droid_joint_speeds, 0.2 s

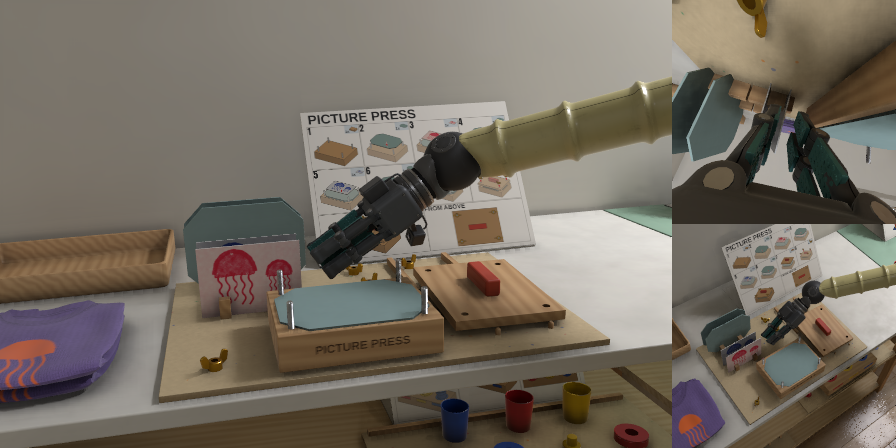R joints 91 29 74 83 -35 -34 -66, 863 102 86, 7 83 -55, -100 8 0, 21. Torso joints 575. Base. Camera -13 318 376, 93 -25 -26, -26 -96 -4

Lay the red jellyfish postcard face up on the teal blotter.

[-0.06, -0.13, -0.01, -0.09, 0.00, 0.07, -0.02, 0.81, 0.001, 0.000, 0.000, 0.00]
